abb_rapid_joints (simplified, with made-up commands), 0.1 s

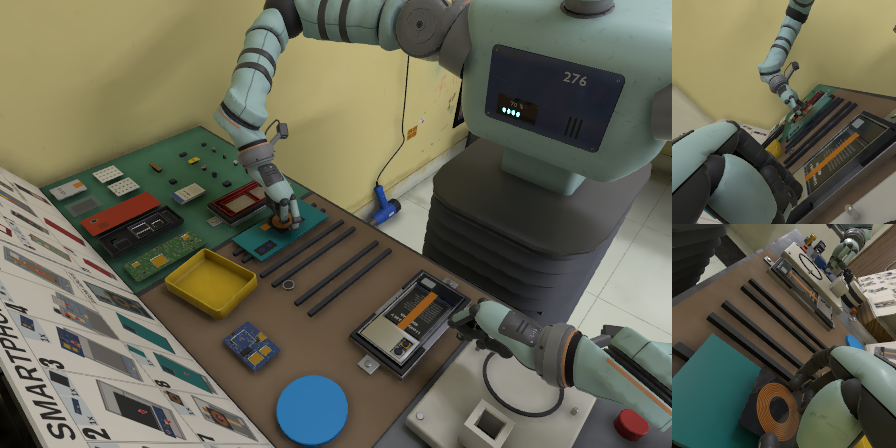R joints 36 89 -41 114 129 -55 -44, 419 -294 24, 0 1 -100, 21 98 1, 29, tips 13 12 91, 13 71 92, 5 37 56. L joints 37 51 -29 111 122 -63 -34, 442 88 63, -1 -47 -88, -7 88 -47, 0, tips 18 -37 68, 15 -40 104, 5 -37 62. Torso joints 163. Base. Camera 804 197 537, -56 -52 -64, -69 73 1
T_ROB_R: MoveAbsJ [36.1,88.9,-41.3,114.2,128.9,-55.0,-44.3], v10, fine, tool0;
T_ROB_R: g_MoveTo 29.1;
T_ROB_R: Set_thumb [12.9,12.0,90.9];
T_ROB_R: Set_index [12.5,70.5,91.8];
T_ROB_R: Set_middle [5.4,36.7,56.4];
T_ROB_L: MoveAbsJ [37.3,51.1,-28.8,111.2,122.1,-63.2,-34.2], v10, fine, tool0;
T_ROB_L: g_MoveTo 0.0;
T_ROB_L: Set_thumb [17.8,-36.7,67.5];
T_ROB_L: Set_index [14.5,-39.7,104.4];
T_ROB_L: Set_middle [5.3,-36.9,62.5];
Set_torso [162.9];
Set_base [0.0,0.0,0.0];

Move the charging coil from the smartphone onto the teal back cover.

T_ROB_R: MoveAbsJ [35.7,87.8,-41.9,113.7,127.3,-54.5,-44.4], v60, fine, tool0;
T_ROB_R: g_MoveTo 14.1;
T_ROB_R: Set_thumb [12.7,14.9,89.9];
T_ROB_R: Set_index [13.2,63.5,90.6];
T_ROB_R: Set_middle [5.4,36.7,56.3];
T_ROB_L: MoveAbsJ [37.3,51.1,-28.9,111.3,121.9,-63.2,-33.9], v10, fine, tool0;
T_ROB_L: Set_thumb [17.8,-36.9,67.4];
T_ROB_L: Set_index [14.5,-40.7,104.4];
T_ROB_L: Set_middle [5.3,-36.8,62.7];
Set_base [0.1,0.1,0.0];
